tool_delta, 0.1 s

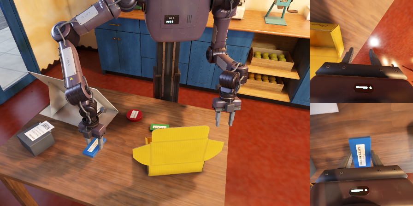R -273 775 642, -3 100 -8, 93 0 -37, 56. L 317 682 690, 3 97 -26, 100 -1 9, 48. Base. Camera 844, 0 63 77, 100 -1 0

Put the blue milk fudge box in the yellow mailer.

R515539478499500493496 L500501500 B500500500
